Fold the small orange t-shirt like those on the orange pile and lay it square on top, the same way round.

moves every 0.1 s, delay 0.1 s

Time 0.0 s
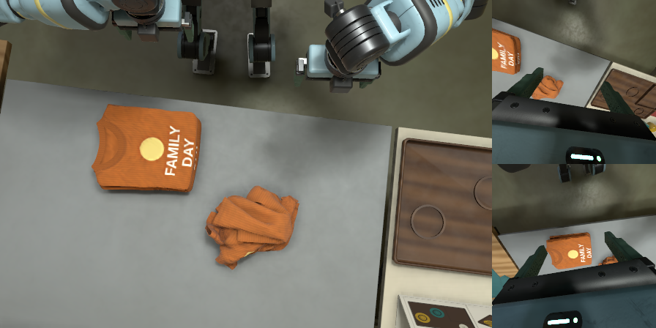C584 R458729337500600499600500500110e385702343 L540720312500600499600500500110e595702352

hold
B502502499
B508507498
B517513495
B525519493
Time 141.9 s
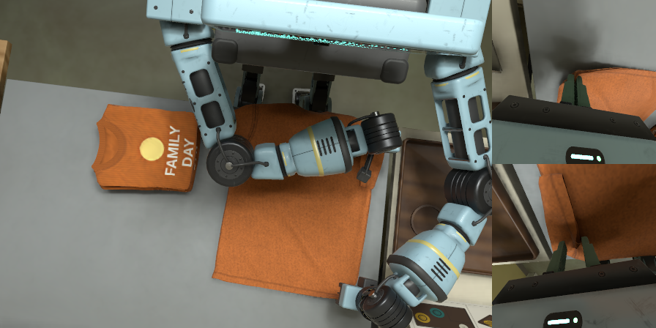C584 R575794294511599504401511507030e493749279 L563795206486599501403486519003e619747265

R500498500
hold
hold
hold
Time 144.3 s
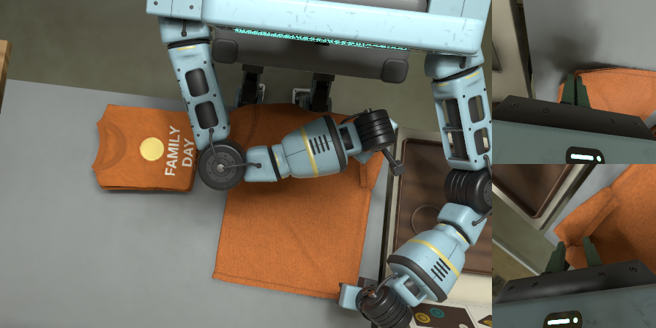C584 R576789293521598502438515423036e489743276 L563795206486599501403486519003e619747265

R501500500497486498500
R502500500497485498500
R502500499497487499500
R502500499498489499500
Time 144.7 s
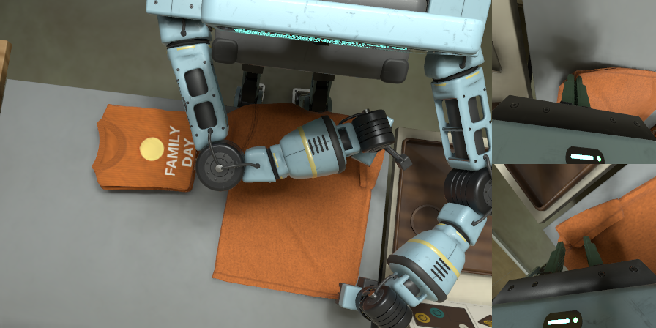C584 R577789293523597502457512410036e488743275 L563795206486599501403486519003e619747265

R501500500498491499500
R501500500499494499500
hold
hold
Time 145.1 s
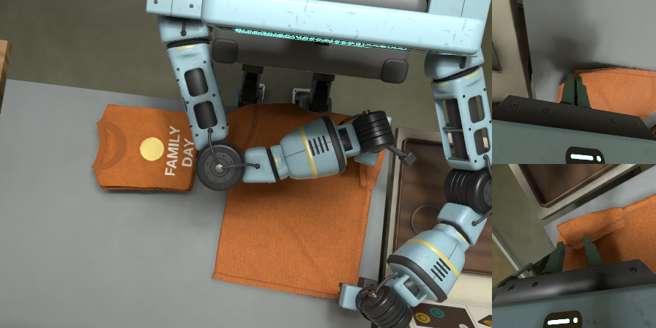C584 R577789293524597503468510406036e488742275 L563795206486599501403486519003e619747265

R500500500500500500500
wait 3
R501501499499500500500
R503503498498499500500
R504506497497498500500
R505508497497498500500
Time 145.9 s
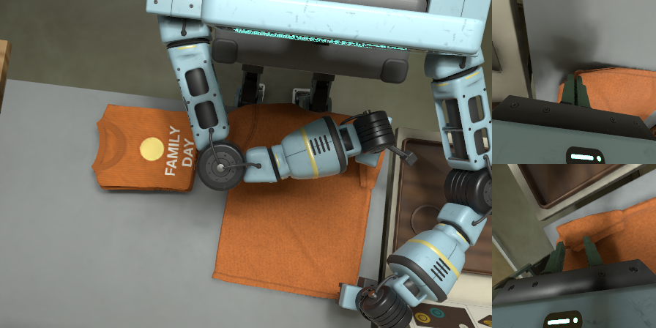C584 R578790293524597501469509405036e489742275 L563795206486599502403486519003e619747265

R505510497497497500500
R505512497497497500500
R504511499
R503510500
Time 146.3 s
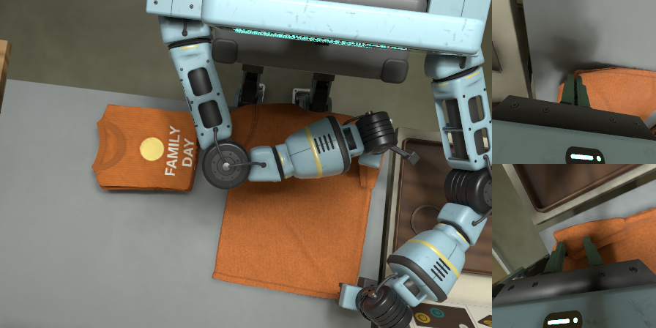C584 R580795291524597498473505404036e491743276 L563795206486599502403486519003e619747265

R501508500
R501506500
hold
hold
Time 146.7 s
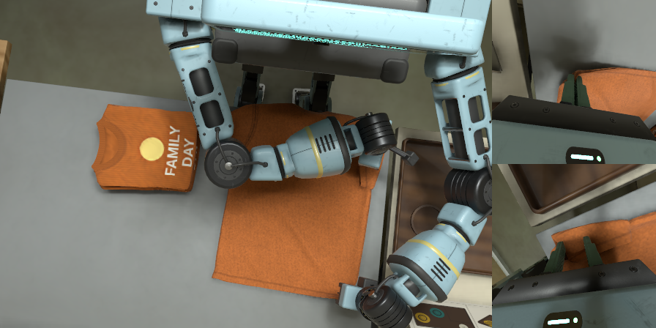C584 R581798291524597498473504404036e491745277 L563795206486599501403486519003e619747265

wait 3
R500500500500500500490
R500500500500500500490
hold
hold
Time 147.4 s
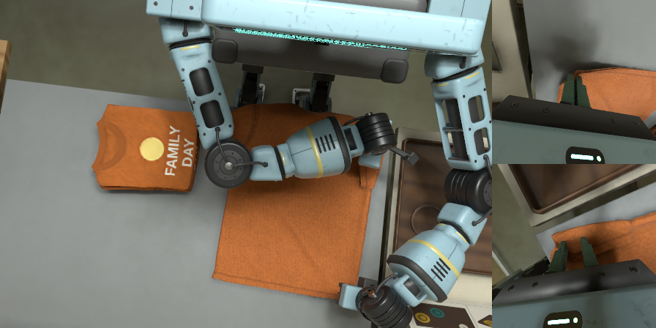C584 R581798291524597498473504404026e492745277 L563795206486599501403486519003e619747265

R500500500500500500492
hold
hold
hold
R500500500500500500491
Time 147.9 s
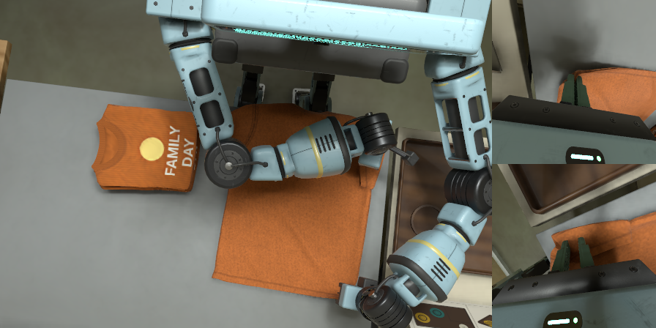C584 R581798291524597498473504404018e492745277 L563795206486599501403486519003e619747265

R500500500500500500491
R500500500500500500495
hold
hold
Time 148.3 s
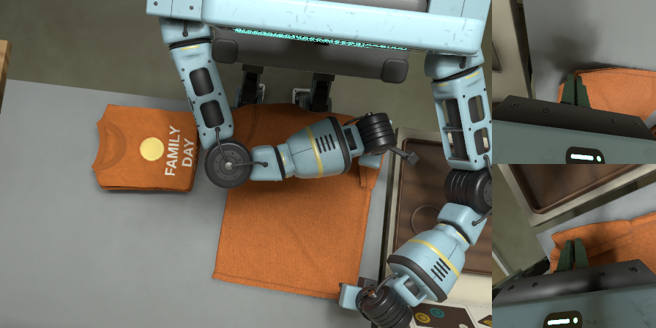C584 R581798291524597498473504404000e492745277 L563795206486599501403486519003e619747265

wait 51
R499497500
R498494499
R497490499
R496487500
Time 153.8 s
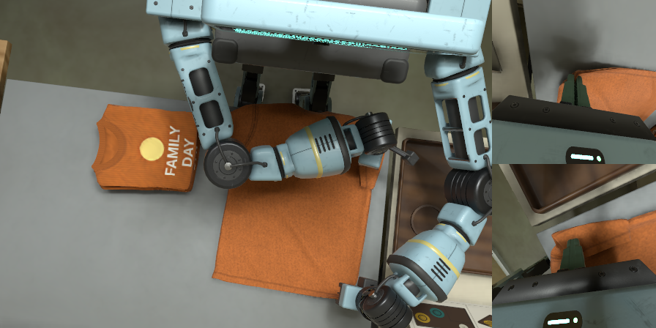C584 R581797291524597498473504404000e491744277 L563795206486599501403486519003e619747265

R496486500499500501500
R496486499
R497489500
R497493500
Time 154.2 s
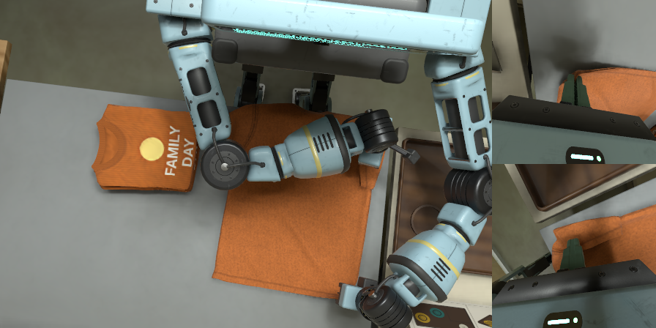C584 R579791291524597497473503404000e490741276 L563795206486599501403486519003e619747265

R499496500
hold
R500500500
hold
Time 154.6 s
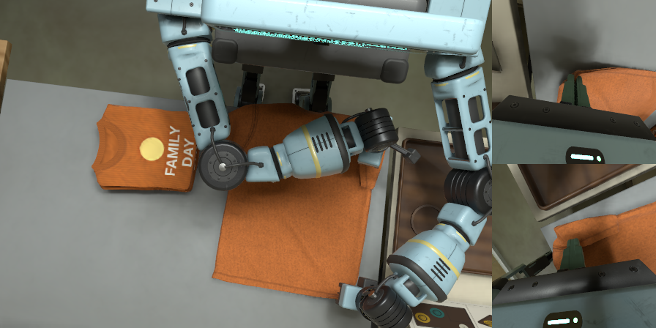C584 R578788291524597497473503404000e490740275 L563795206486599502403486519003e619747265

hold
R499500500501502499500
R499501500502504498506
R498501501504506497500
R497501501505509496506
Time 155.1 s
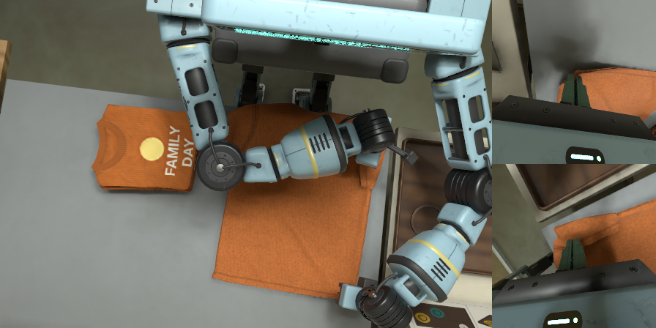C584 R578789291526597498469506405002e489741275 L563795206486599501403486519003e619747265

R496501501505511495500
R495502502506512495500
R496502502507512494500
R496502501507512494504
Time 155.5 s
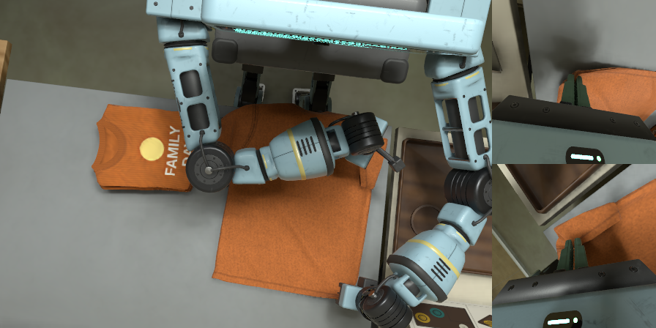C584 R576789292533595501455517412005e483745275 L563795206486599501403486519003e619747265

R495501501506512494500
R495501501506512495500
R496502501506512495500
R496502501507513494504
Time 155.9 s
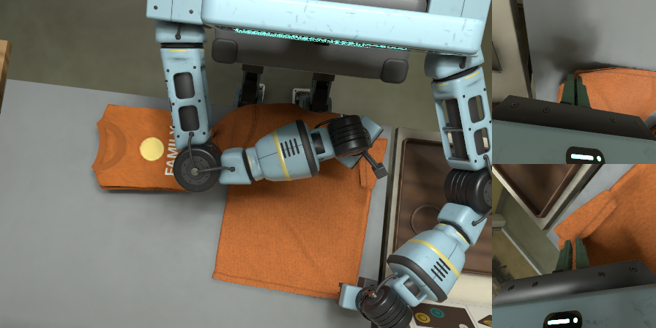C584 R574790292541591504442530424008e476751276 L563795206486599501403486519003e619747265

R496501501507512494500
R495501501506512494500
R495501501506512494500
R496501501506512495504
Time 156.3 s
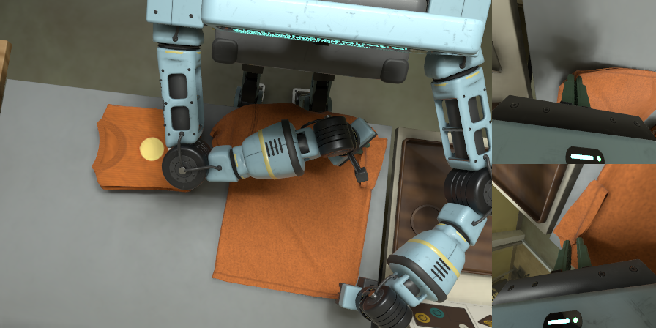C584 R572790293550586504432542440012e470757278 L563795206486599501403486519003e619747265

R496502501507512495500
R496501501507513494500
R495501500506513494500
R495501500506512494504
